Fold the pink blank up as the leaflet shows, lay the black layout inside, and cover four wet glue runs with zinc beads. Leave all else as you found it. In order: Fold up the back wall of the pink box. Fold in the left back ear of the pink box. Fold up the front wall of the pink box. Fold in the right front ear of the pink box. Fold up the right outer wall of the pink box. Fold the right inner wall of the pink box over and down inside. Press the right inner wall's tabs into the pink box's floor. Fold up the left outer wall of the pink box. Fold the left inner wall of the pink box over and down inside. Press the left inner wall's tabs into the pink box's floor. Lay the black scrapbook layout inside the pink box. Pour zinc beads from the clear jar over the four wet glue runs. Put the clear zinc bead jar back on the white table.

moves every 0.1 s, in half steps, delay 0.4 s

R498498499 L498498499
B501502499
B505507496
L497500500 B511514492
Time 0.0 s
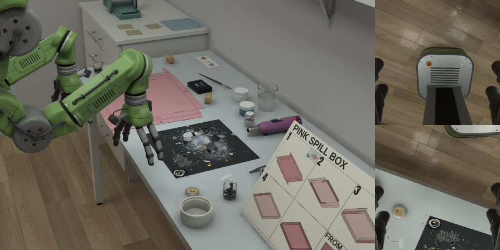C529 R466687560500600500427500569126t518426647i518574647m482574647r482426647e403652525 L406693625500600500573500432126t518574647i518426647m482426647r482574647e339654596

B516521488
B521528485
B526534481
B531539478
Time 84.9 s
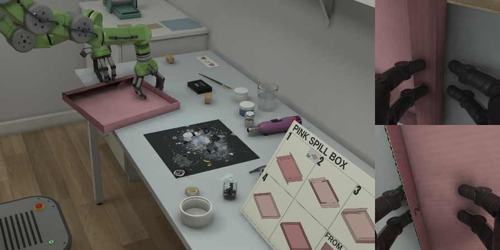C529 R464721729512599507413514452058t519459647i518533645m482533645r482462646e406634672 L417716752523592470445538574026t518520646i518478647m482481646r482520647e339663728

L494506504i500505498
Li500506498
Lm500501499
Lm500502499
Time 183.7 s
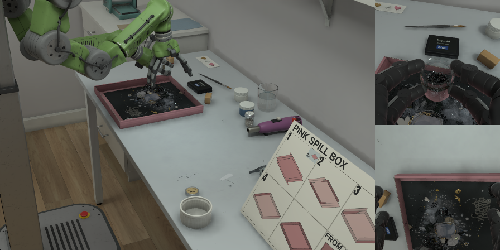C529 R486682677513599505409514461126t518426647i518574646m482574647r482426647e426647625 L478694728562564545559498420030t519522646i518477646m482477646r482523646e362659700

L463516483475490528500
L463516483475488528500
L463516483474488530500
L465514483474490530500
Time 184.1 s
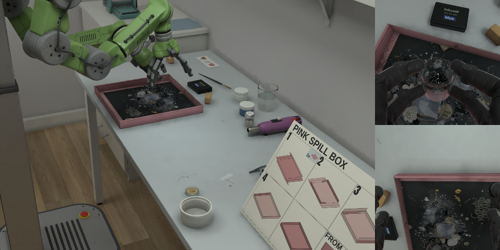C529 R486682677513599505409514461126t518426647i518574646m482574647r482426647e426647625 L471698725547581536565497424030t519522646i518477646m482477646r482523646e365657700

L465516485475490528500
L465516485475490528500
L465516483472490529500
L469514485473492527500
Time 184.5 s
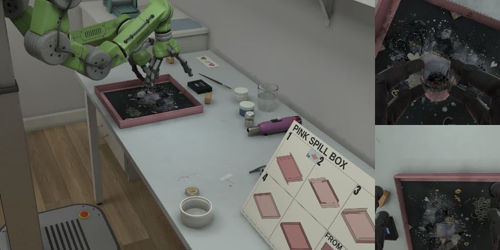C529 R486682677513599505409514461126t518426647i518574646m482574647r482426647e426647625 L462702720524595521572497430029t519522646i518477646m482477646r482523646e370655700

L473514486473494527500
L474516488471494527500
L476514489470494524500
L476514489470494524500
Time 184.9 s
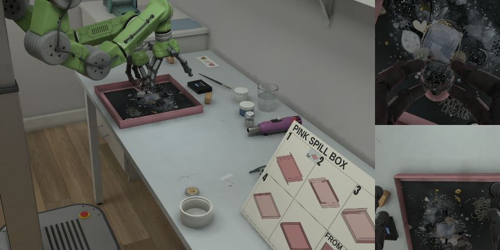C529 R486682677513599505409514461126t518426647i518574646m482574647r482426647e426647625 L455705717507600506576499435029t519522646i518477646m482477646r482523646e376653701

L478512489470496524500
L481514488470496524500
L481514488472496523500
L482510490476496518500
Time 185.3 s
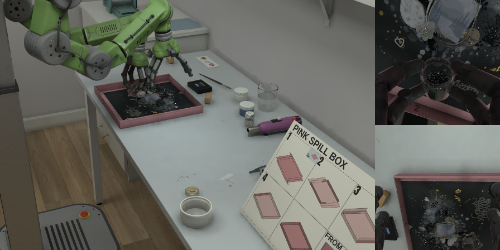C529 R486682677513599505409514461126t518426647i518574646m482574647r482426647e426647625 L450709714489598484579499438029t519522646i518477646m482477646r482523646e383651703

L485508493481496513500
L491504495489498507500
L496500499497500503500
hold
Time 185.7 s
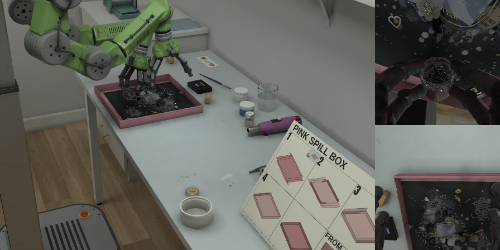C529 R486682678513599505409514461126t518426647i518574646m482574647r482426647e426647625 L446712711474590464581500441029t519522646i518477646m482478646r482523646e390648707

hold
hold
hold
hold
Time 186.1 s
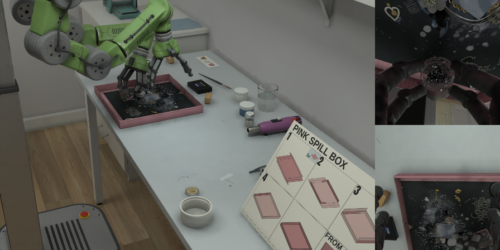C529 R486682677513599505409514461126t518426647i518574646m482574647r482426647e426647625 L445712711471587460581500441029t519522646i518477646m482478646r482523646e391648708

hold
hold
hold
hold
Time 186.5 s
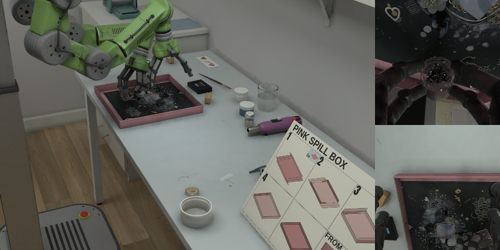C529 R486682677513599505409514461126t518426647i518574646m482574647r482426647e426647625 L445712711471587460581500441029t519522646i518477646m482478646r482523646e391648708

L501500502489500509500
L505502506478500516500
L506502508479500515500
L505502506486500511500
L503500503493500504500
L504498501498500501500
L506498502
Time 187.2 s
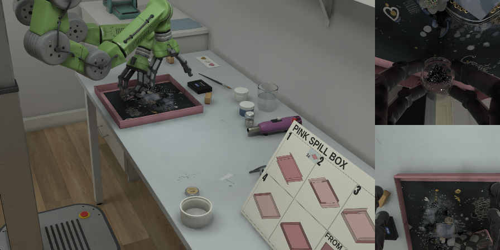C529 R486682677513599505409514461126t518426647i518574646m482574647r482426647e426647625 L445712712464579451581500441029t519522646i518477646m482478646r482523646e399645712

L508498502500500500500
L508498502498500501500
L507500504
L507498504
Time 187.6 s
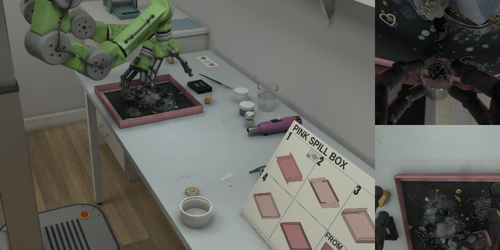C529 R486682678513599505409514461126t518426647i518574646m482574647r482426647e426647624 L446713712462576448581500441029t519522646i518477646m482478646r482523646e403644714

L508498502
L507498504500500500500
L505498506498500501500
L505498506
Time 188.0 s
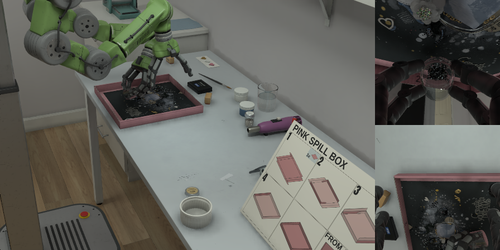C529 R486682678513599505409514461126t518426647i518574646m482574647r482426647e426647625 L448713713461576447581500441029t519522646i518477646m482478646r482523646e405643716

L505500506
L507498506500500500500
L505498506
L505498506498500501500
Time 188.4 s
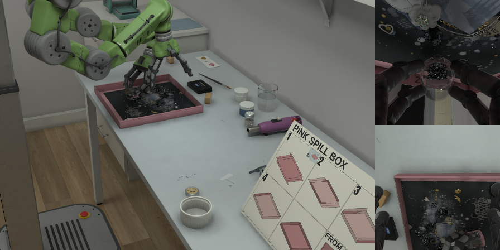C529 R486681677513599505409514461126t518426647i518574646m482574647r482426647e426647624 L450712714461575446581500441029t519522646i518477646m482478646r482523646e408643717

L501498504
L485496502505500497500
L467496498508500494500
L471498498501500498500
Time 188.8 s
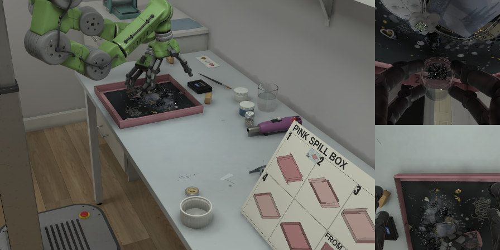C529 R486682677513599505409514461126t518426647i518574646m482574647r482426647e426647624 L451712716460574445581500441029t519522646i518477646m482478646r482523646e410642718

L489500501492500506500
L503502505491500508500
L506502508
L506500508498500501500
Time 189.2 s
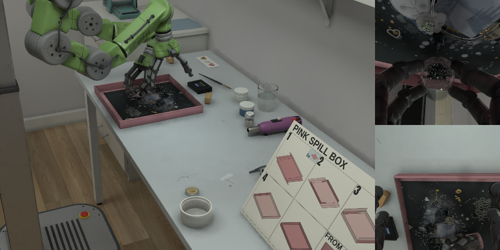C529 R486682678513599505409514461126t518426647i518574646m482574647r482426647e426647624 L448712716462576447581500441029t519522646i518477646m482478646r482523646e405642717

L504498507
L501496504
L503496505500500500500
L504498507499500502500
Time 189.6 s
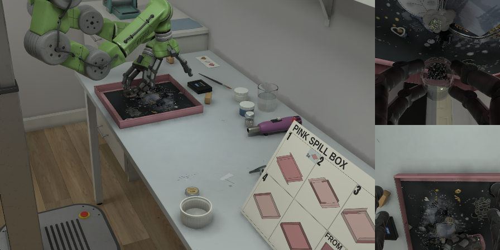C529 R486682678513599505409514461126t518426647i518574646m482574647r482426647e426647625 L448713717459572444581500441029t519522646i518477646m482478646r482523646e409641720

L504500507500500500500
L500498500508500494500
L495494494516500490500
L490492491519500487500
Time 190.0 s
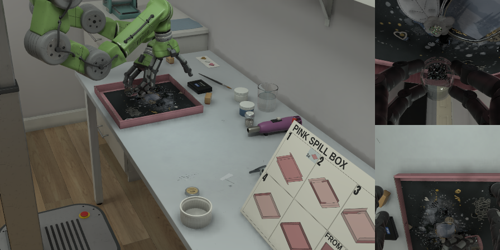C529 R486681677513599505409514461126t518426647i518574646m482574647r482426647e426647624 L449712719459571443581500441029t519522646i518477646m482478646r482523646e411640721

L492490491517500486500
L495494494511500491500
hold
hold
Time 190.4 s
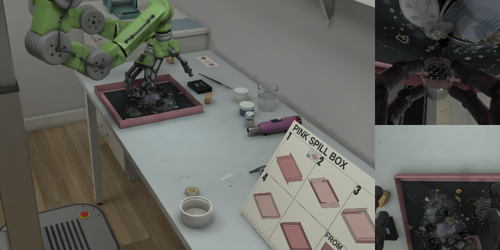C529 R486682678513599505409514461126t518426647i518574646m482574647r482426647e426647624 L449712719462577448581500441029t519522646i518477646m482478646r482523646e405642717

hold
hold
L497498497
hold
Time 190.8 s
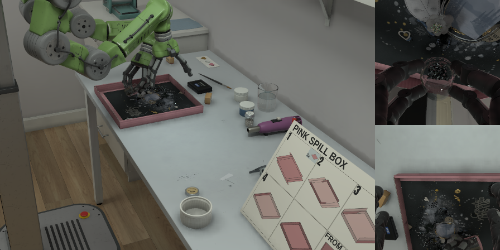C529 R486682677513599505409514461126t518426647i518574646m482574647r482426647e426647625 L449711719467582454581500441029t519522646i518477646m482478646r482523646e402644715

L497498497
hold
hold
hold
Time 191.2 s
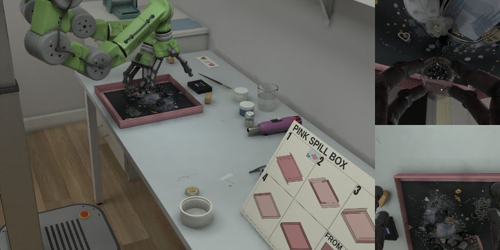C529 R486682678513599505409514461126t518426647i518574646m482574647r482426647e426647624 L449711719467582454581500441029t519522646i518477646m482478646r482523646e402644715

hold
hold
hold
hold
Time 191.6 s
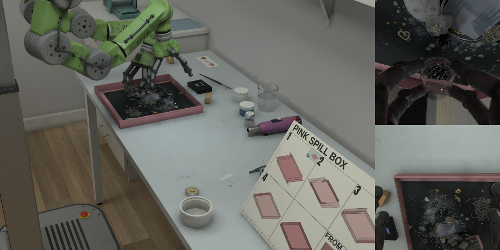C529 R486682677513599505409514461126t518426647i518574646m482574647r482426647e426647625 L448711718467582454581500441029t519522646i518477646m482478646r482523646e402644715

hold
hold
hold
hold
hold
hold
hold
hold
hold
hold
hold
hold
hold
hold
hold
hold
hold
hold
hold
Li501523491m501521492r501478492
hold
hold
hold
hold
hold
hold
hold
hold
hold
hold
hold
hold
hold
hold
hold
hold
hold
hold
hold
hold
hold
hold
hold
hold
hold
hold
hold
hold
hold
hold
hold
hold
hold
hold
hold
hold
hold
hold
hold
hold
hold
hold
hold
hold
hold
hold
hold
hold
hold
hold
hold
hold
hold
hold
hold
hold
hold
hold
hold
hold
hold
hold
hold
hold
hold
hold
hold
hold
hold
hold
hold
hold
hold
Li501523491m501520492r501478492
hold
hold
hold
hold
hold
hold
hold
hold
hold
hold
Li501523491m501520493r501478492
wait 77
L504504480489500509500
L508510465478500516500
L510508474476500516500
L506504493482500511500
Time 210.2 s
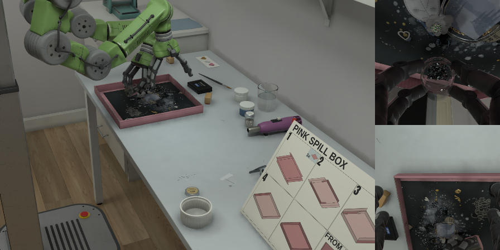C529 R486682678513599505409514461126t518426647i518574646m482574647r482426647e426647625 L448711718467582453581500441029t519522646i518477646m482478646r482523646e402644715

L503500503
L501498504497498503500
L499498504
L501496504498500499500
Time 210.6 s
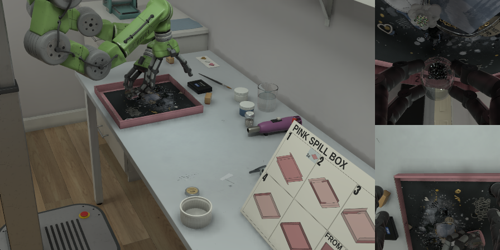C529 R486682678513599505409514461126t518426647i518574646m482574647r482426647e426647625 L450713713459571443581500441029t519522646i518477646m482478646r482523646e411642719

L503498505498500499500
L503500505498500501500
L503498505
L501498504498500501500
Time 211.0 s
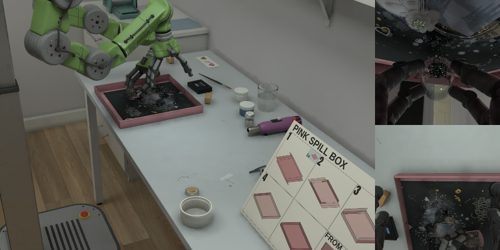C529 R486681677513599505409514461126t518426647i518574646m482574647r482426647e426647624 L450713715457568441581500442029t519522646i518477646m482478646r482523646e413641720

L503498505498500501500
hold
L501498504499500502500
L499498504
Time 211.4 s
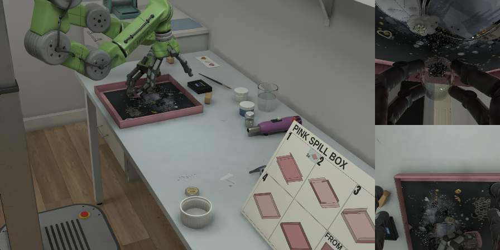C529 R486682678513599505409514461126t518426647i518574646m482574647r482426647e426647624 L451713716457567440581500442029t519522646i518477646m482478646r482523646e415640722

L486496504503500497500
L472494502506500493500i501523491m501520493r501478492
L476498503500500500500
L491502503492500506500
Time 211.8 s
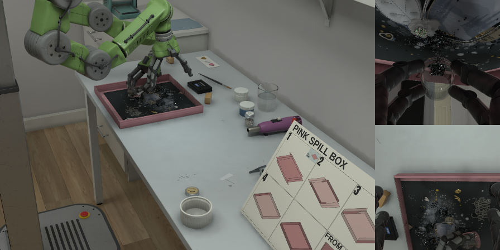C529 R486682677513599505409514461126t518426647i518574646m482574647r482426647e426647624 L452713717456565439581500442029t519522646i518477646m482478646r482523646e417639724

L503502505491500508500i501523491m501520493r501478492
L505500506i501523491m501520493r501478492
L503498505498502501500i501523491m501520493r501478492
L499498502i501523491m501520493r501478492e514490508
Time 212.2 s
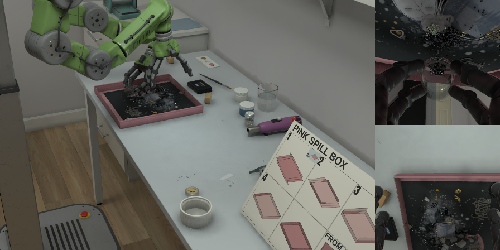C529 R486681677513599505409514461126t518426647i518574646m482574647r482426647e426647624 L448712718456566439581500442029t519522646i518477646m482478646r482523646e414639723

L499498502i501523491m501520493r501478492e514490508
L501498504500498500500i501523491m501520493r501478492
L501498504499498502500i501523491m501520493r501478492
L503498503500500500500i501523491m501520493r501478492
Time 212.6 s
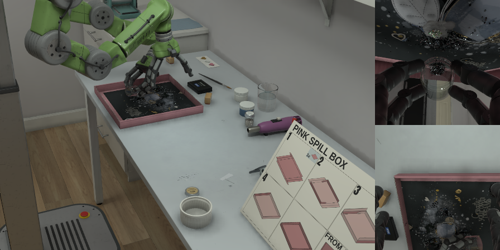C529 R486682678513599505409514461126t518426647i518574646m482574647r482426647e426647624 L449713719454562437581500441029t519522646i518477646m482478646r482523646e418637726

L498498499507500496500i501523491m501520493r501478492
L495494494516500490500i501523491m501520493r501478492
L492490491519500487500i501523491m501520493r501478492
L493488489517500486500i501523491m501520493r501478492
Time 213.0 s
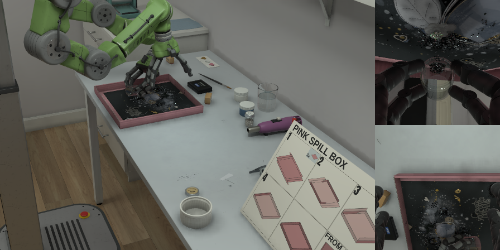C529 R486682678513599505409514461126t518426647i518574646m482574647r482426647e426647624 L450713720454562436581500442029t519522646i518477646m482478646r482523646e419636727

L494492492511502491500i501523491m501520493r501478492
Li501523491m501520493r501478492
Li501523491m501520493r501478492
Li501523491m501520493r501478492
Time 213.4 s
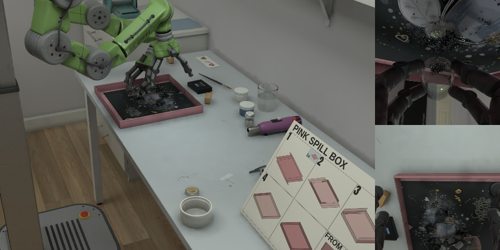C529 R486682678513599505409514461126t518426647i518574646m482574647r482426647e426647624 L449712719459571443581500442029t519522646i518477646m482478646r482523646e410639720

Li501523491m501520493r501478492
Li501523491m501520493r501478492
Li501523491m501520493r501478492
Li501523491m501520493r501478492
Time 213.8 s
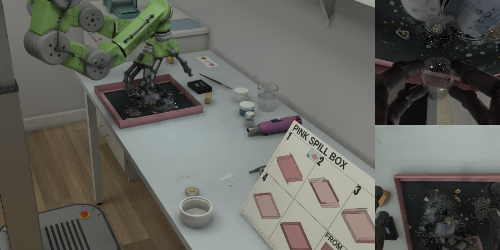C529 R486682678513599505409514461126t518426647i518574646m482574647r482426647e426647625 L449711719460574446581500441029t519522646i518477646m482478646r482523646e409639719

Li501523491m501520493r501478492
Li501523491m501520493r501478492
Li501523491m501519493r501478492
Li501523491m501519493r501478492
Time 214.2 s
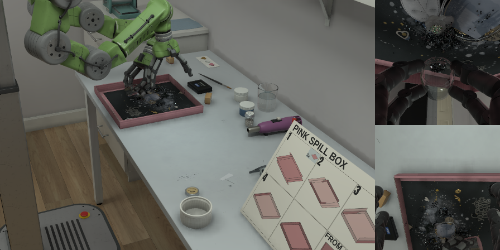C529 R486681677513599505409514461126t518426647i518574646m482574647r482426647e426647624 L449711719460574446581500441029t519522646i518477646m482478646r482523646e409639719

Li501523491m501520493r501478492
Li501523491m501520493r501478492
Li501523491m501520493r501478492
Li501523491m501519493r501478492
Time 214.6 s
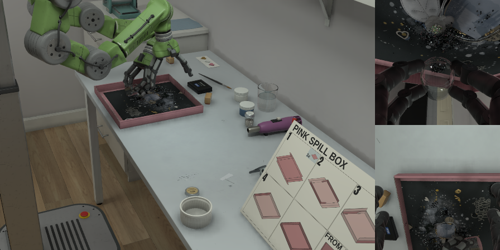C529 R486682678513599505409514461126t518426647i518574646m482574647r482426647e426647624 L449711719460574446581500441029t519522646i518477646m482478646r482523646e409639719

Li501523491m501519493r501478492
Li501523491m501520493r501478492
Li501523491m501520493r501478492
Li501523491m501519493r501478492
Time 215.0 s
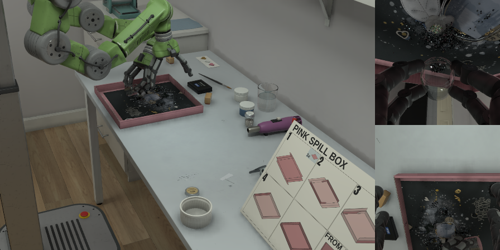C529 R486682678513599505409514461126t518426647i518574646m482574647r482426647e426647624 L449711719460574446581500441029t519522646i518477646m482478646r482523646e409639719

Li501523491m501519493r501478492
Li501523491m501519493r501478492
Li501523491m501520493r501478492
Li501523491m501520493r501478492
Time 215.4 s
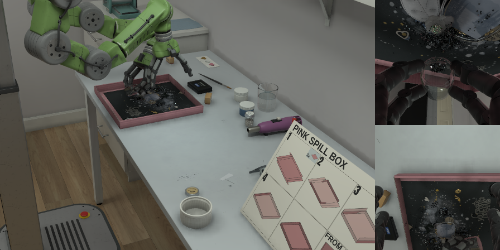C529 R486682678513599505409514461126t518426647i518574646m482574647r482426647e426647624 L449711719460574446581500441029t519522646i518477646m482478646r482523646e409639719

Li501523491m501519493r501478492
Li501523491m501519493r501478492
Li501523491m501519493r501478492
Li501523491m501519493r501478492
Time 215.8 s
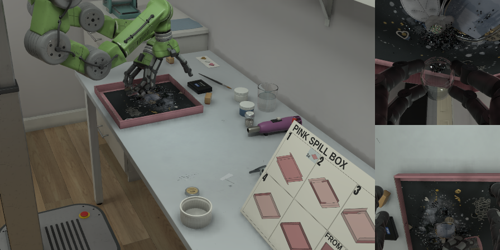C529 R486682678513599505409514461126t518426647i518574646m482574647r482426647e426647624 L449711719460574446581500441029t519522646i518477646m482478646r482523646e409639719

Lt499484494i501523491m501519493r501478492
Li501523491m501519493r501478492
Li501523491m501520493r501478492
Li501523491m501520493r501478492
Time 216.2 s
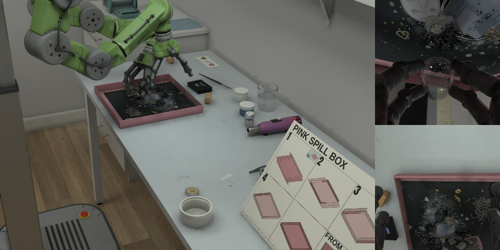C529 R486682678513599505409514461126t518426647i518574646m482574647r482426647e426647624 L449711719460574446581500441029t519522646i518477646m482478646r482523646e409639719

Li501523491m501520493r501478492
Lt500484494i501523491m501520493r501478492
Li501523491m501520493r501479492
hold
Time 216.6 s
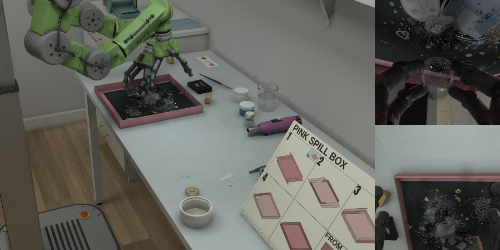C529 R486682678513599505409514461126t518426647i518574646m482574647r482426647e426647624 L449711719460574446581500441029t518522646i518477646m482478646r482522646e409639719

hold
hold
hold
hold
